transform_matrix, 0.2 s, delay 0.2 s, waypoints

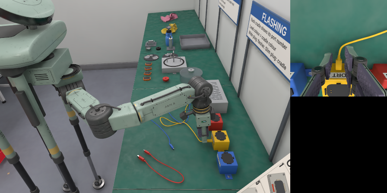R 814 -189 853, 12 0 -99, 2 100 0, 21. Base. Camera 653 -841 1525, -8 82 -57, 99 4 -9
matrix: -0.993 0.021 0.116 0.814 0.021 1.000 -0.002 -0.189 -0.116 0.001 -0.993 0.853; gripper: 0.021
base: 0.000 0.000 0.000

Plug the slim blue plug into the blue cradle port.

matrix: -0.957 0.214 0.198 0.784 0.211 0.977 -0.038 -0.188 -0.202 0.005 -0.979 0.872; gripper: 0.061
base: -0.001 0.000 0.000
